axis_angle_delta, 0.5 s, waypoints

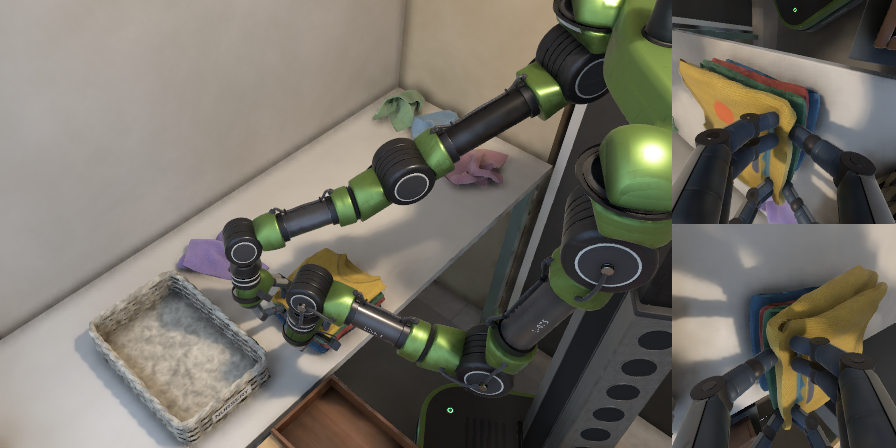R 607 29 907, -41 -38 -83, -41 -74 54, 11, tips 0 -14 145, 12 14 146, -12 13 146. L 515 86 907, -13 -54 -83, 45 71 -54, 8, tips 0 12 144, 12 -13 146, -12 -12 146. Base. Camera 350 865 2050, 11 -69 -72, -99 -17 1

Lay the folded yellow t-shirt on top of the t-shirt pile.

right position: 0.0 0.2 0.6; rotation: 0.94 -0.35 0.01 1.5; gripper: 3.0; thumb: 0.0 -1.0 0.1; index: 0.0 0.9 0.0; middle: 0.0 1.0 0.1
left position: 0.2 0.2 0.6; rotation: 0.85 -0.53 0.01 1.7; gripper: 3.0; thumb: 0.0 1.2 0.1; index: 0.0 -1.0 0.1; middle: 0.0 -1.2 0.1
base: 0.0 0.0 0.0
